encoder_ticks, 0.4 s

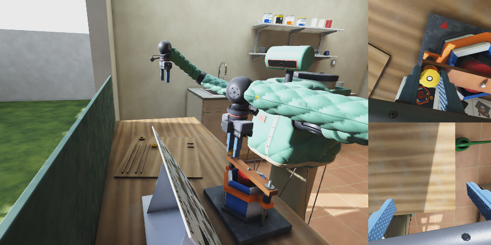R joints 132 80 -101 110 -72 116 -147, 568 -558 1174, 0 0 -100, 0 -100 0, 110. L joints 116 63 -99 126 107 -94 -119, 588 280 1034, 0 0 -100, 3 100 0, 27. Torso joints 529. Camera 991 786 1344, -37 -87 -32, -92 38 3
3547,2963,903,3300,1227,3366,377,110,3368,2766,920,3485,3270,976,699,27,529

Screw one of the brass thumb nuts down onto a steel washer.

3547,2963,902,3301,1227,3365,377,110,3339,2768,952,3486,3265,963,221,0,531
